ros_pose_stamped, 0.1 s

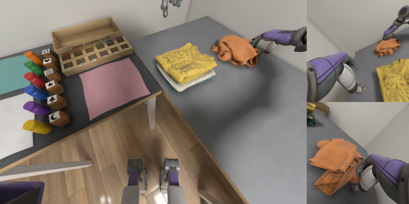R 659 -512 20, 24 0 -97, 88 41 22, 28, tips 15 25 124, 21 67 126, 4 69 125, -12 68 122. L 625 -61 213, 10 -9 -99, -76 63 -14, 50, tips 15 -14 124, 21 -79 125, 4 -79 125, -13 -80 122. Base. Head 0 62. Camera 188 0 362, 47 0 -88, 0 -100 0
right_pose: {position: {x: 0.6594, y: -0.5119, z: 0.0204}, orientation: {x: 0.537, y: 0.835, z: 0.064, w: 0.102}}
right_gripper: {position: 0.0278}
right_thumb: {thumb_x: 0.0150, thumb_y: 0.0252, thumb_z: 0.1245}
right_index: {index_x: 0.0211, index_y: 0.0671, index_z: 0.1256}
right_middle: {middle_x: 0.0039, middle_y: 0.0688, middle_z: 0.1254}
right_ring: {ring_x: -0.0124, ring_y: 0.0677, ring_z: 0.1220}
left_pose: {position: {x: 0.6245, y: -0.0610, z: 0.2128}, orientation: {x: -0.424, y: 0.903, z: -0.063, w: 0.027}}
left_gripper: {position: 0.0502}
left_thumb: {thumb_x: 0.0152, thumb_y: -0.0140, thumb_z: 0.1245}
left_index: {index_x: 0.0206, index_y: -0.0792, index_z: 0.1255}
left_middle: {middle_x: 0.0040, middle_y: -0.0792, middle_z: 0.1252}
left_ring: {ring_x: -0.0129, ring_y: -0.0802, ring_z: 0.1216}
base: {forward: 0.0000, left: 0.0000, turn_left: 0.000}
head: {pan: -0.001, tilt: 1.083}

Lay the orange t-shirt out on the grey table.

right_pose: {position: {x: 0.6616, y: -0.5108, z: 0.0205}, orientation: {x: 0.537, y: 0.834, z: 0.073, w: 0.107}}
right_gripper: {position: 0.0191}
right_thumb: {thumb_x: 0.0150, thumb_y: 0.0292, thumb_z: 0.1245}
right_index: {index_x: 0.0212, index_y: 0.0611, index_z: 0.1256}
right_middle: {middle_x: 0.0039, middle_y: 0.0646, middle_z: 0.1256}
right_ring: {ring_x: -0.0124, ring_y: 0.0617, ring_z: 0.1220}
left_pose: {position: {x: 0.6246, y: -0.0610, z: 0.2128}, orientation: {x: -0.424, y: 0.903, z: -0.063, w: 0.027}}
left_gripper: {position: 0.0500}
left_thumb: {thumb_x: 0.0151, thumb_y: -0.0146, thumb_z: 0.1245}
left_middle: {middle_x: 0.0040, middle_y: -0.0790, middle_z: 0.1251}
left_ring: {ring_x: -0.0128, ring_y: -0.0796, ring_z: 0.1218}
